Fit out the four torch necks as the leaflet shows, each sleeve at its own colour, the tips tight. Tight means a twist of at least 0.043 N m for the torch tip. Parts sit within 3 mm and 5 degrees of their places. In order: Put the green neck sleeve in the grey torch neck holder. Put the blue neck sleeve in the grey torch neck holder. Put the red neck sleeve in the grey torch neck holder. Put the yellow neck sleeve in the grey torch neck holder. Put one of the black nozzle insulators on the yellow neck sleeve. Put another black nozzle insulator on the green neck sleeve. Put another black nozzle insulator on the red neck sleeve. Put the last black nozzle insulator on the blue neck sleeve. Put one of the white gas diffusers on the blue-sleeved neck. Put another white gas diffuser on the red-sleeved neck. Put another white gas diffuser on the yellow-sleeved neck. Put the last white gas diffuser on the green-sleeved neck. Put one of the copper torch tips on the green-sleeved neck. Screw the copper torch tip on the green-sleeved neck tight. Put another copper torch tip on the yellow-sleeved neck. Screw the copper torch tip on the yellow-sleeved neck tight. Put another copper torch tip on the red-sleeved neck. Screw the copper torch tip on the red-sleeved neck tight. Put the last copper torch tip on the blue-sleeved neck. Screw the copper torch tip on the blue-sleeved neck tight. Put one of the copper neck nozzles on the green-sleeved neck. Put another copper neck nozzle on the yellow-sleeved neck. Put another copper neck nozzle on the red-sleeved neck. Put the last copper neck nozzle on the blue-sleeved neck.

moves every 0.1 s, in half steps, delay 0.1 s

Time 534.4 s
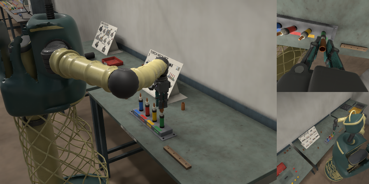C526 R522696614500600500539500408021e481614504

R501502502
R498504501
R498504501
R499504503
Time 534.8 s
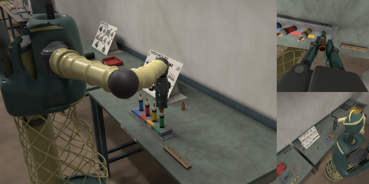C526 R522697614500600500539500408021e481614504

R501504502
hold
R498502501
R498506501
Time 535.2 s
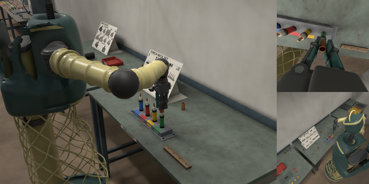C526 R523698614500600500539500408021e481615504

R499510503
R499512503
R498510501
R498512501
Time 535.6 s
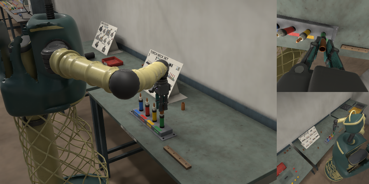C526 R522700614500600500539500408021e482615505

R499496503
hold
hold
R498496501
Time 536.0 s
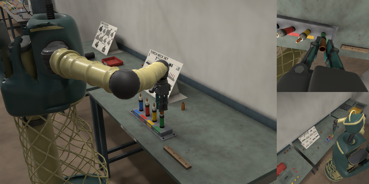C526 R523700614499600500539500408021e482615505

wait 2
R498498501
R498500501
R499502503
R499504503
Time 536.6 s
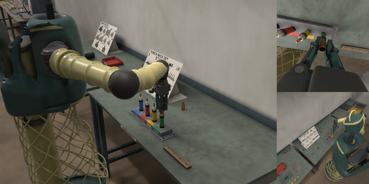C526 R522700614500600500539500408021e481615504

R498506501
R498508501
R498508501
hold
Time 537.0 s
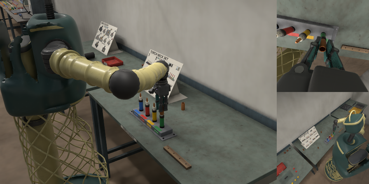C526 R522701614500600500539500408021e482615505

R501506502
R499508503
R498510501
R498510501
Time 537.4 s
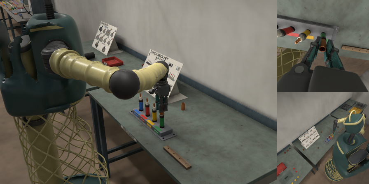C526 R522702614500600500539500408021e482615505

R498512501
R498514501
R498514501
R498516501
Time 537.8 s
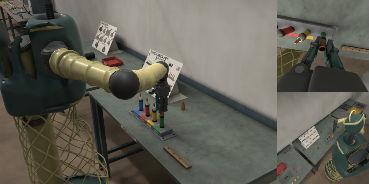C526 R522702614500600500539500408021e482616505

R500514500
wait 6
R501510502
R501512502
R499512503
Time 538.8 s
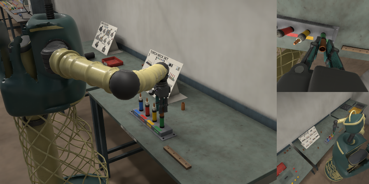C526 R522703614500600500539500408021e482616505

R499514503
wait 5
R499506503
R499500503500500500517
R499498503
hold
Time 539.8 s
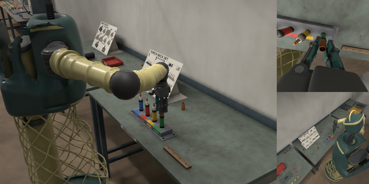C526 R522703614500600499539499408035e482616505

hold
hold
hold
R500490500
R500480500
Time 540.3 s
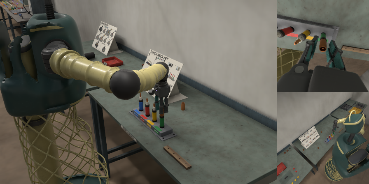C526 R522703614500600500539500408038e482616505

R498470501
R499462503500500500504
R506454511e503488503
R515452524
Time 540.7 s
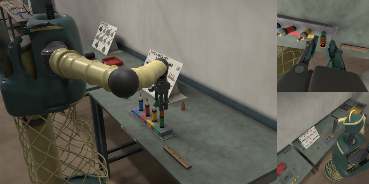C526 R522697614500600500539500408038e481613504

R527472545
R538494567
R543504576
R545504575
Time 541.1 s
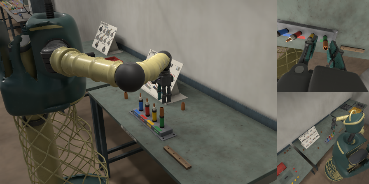C526 R528691623500600500539500408042e489610512

R544504571500500500503e553506568
R542506572
R544504573
R547502574
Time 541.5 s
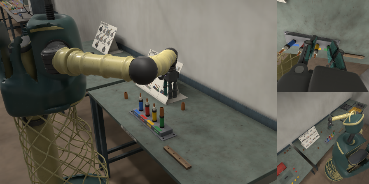C526 R537692639499600499539500408045e501611528

R545504575
R542504574e536510570
R542506574501500497503
R544510571501500497503
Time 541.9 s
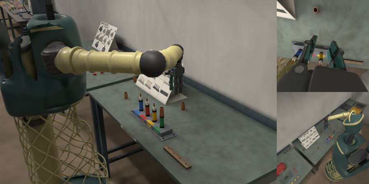C526 R548693656499600499539500408045e511611545

R543520569
R539536565502500499496
R532548552
R524556536
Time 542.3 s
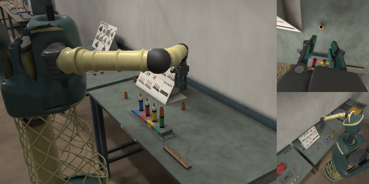C526 R557697672499600500538500408047e517614561

R514560520499500498500
R509554512
R504546505e500530506
R501538502
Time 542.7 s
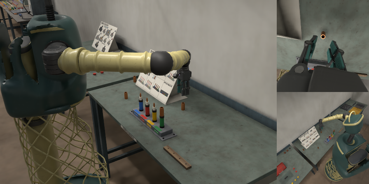C526 R561710678499600499538500408044e520620570

R498532501502500499504
R498530501
R500520500
R498516501
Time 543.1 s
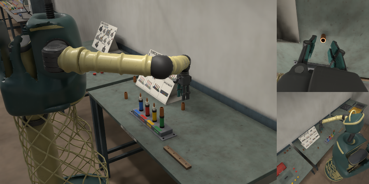C526 R561717678499600500538500408048e520625571

R498512501
R500510500
R500506500499500498503
R500504500499500498503
